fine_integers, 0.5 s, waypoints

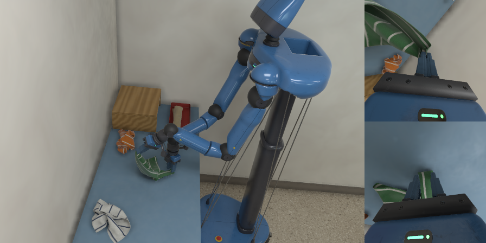R 457 103 871, 0 1 -100, -67 74 1, 29. L 636 195 1069, 71 0 -70, 61 50 61, 2. Base. Camera 471 1508 2245, -3 -81 -59, -100 -3 9
45734,10304,87145,-11256,29302,117,2887,63552,19536,106922,12081,20865,4989,228,0,0,0

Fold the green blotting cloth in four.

45741,10316,85430,-11224,29304,110,2887,63550,19540,106923,12089,20857,4995,159,55,-1,0
